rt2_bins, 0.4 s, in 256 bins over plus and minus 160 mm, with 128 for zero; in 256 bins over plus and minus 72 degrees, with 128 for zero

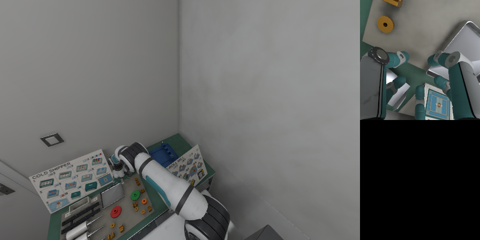R 682 254 71, 3 9 -100, 36 93 9, 58, tips 0 -42 147, 33 -10 147, 21 28 147, -20 28 147, -33 -11 147. Base. Camera 17 141 1033, 67 -44 -60, -55 -83 0

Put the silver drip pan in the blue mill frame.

0 117 132 126 131 125 138 194 128 133 127 125 130 127 125 124 127 131 124 127 132 129 127 128 128 128
